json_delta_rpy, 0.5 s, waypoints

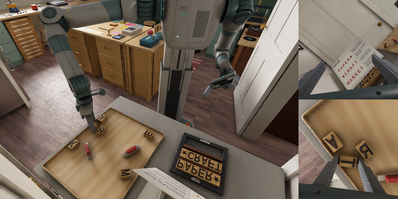R 431 -508 876, 0 0 -100, 96 27 0, 56. L 360 127 1059, 83 -54 15, -32 -67 -67, 128. Base. Camera 968 -223 1530, -75 1 -66, 0 100 2

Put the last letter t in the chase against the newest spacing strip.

{"right": {"position": {"x": 0.3, "y": -0.2, "z": 8.8}, "rotation": {"roll": 0.1, "pitch": 0.1, "yaw": 0.0}, "grip": 0.29}, "left": {"position": {"x": 0.0, "y": -0.1, "z": 0.0}, "rotation": {"roll": -0.1, "pitch": 0.0, "yaw": 0.0}}}
